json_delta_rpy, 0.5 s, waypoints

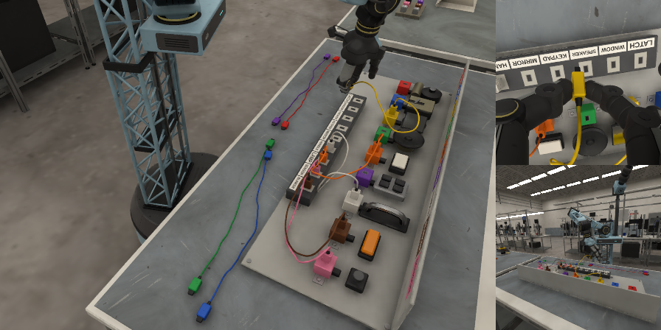R 645 -199 184, -7 14 -99, 48 87 9, 6, tips 0 -16 175, 30 94 177, 0 14 178, -30 94 177. Base. Camera 528 -1200 773, -13 71 -69, 98 18 0

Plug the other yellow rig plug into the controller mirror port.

{"arm": {"position": {"x": -12.3, "y": -57.4, "z": -12.6}, "rotation": {"roll": -16.7, "pitch": -24.6, "yaw": 15.0}, "grip": 0.00, "thumb": {"thumb_x": 0.0, "thumb_y": 35.5, "thumb_z": -20.8}, "index": {"index_x": 0.0, "index_y": 0.3, "index_z": -0.1}, "middle": {"middle_x": 0.0, "middle_y": -53.1, "middle_z": -38.9}, "ring": {"ring_x": 0.0, "ring_y": -0.3, "ring_z": 0.2}}}
